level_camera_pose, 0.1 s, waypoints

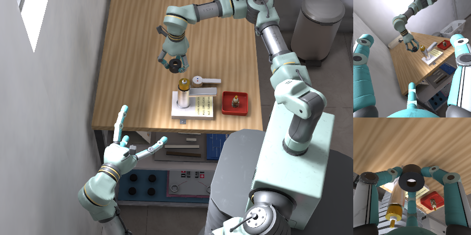R 16 1407 1227, -1 100 1, 98 1 21, 41, tips 0 -29 146, 23 14 146, -26 15 146. L -95 1199 793, 41 7 91, 91 2 -42, 142, tips 0 82 147, 71 -41 147, -71 -41 147. Base. Camera 1535, 1 82 57, 100 -1 0
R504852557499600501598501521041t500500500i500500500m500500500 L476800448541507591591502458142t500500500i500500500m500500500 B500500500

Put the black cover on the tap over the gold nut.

R508835544500600500599500510027t500514495i480488491m520489491
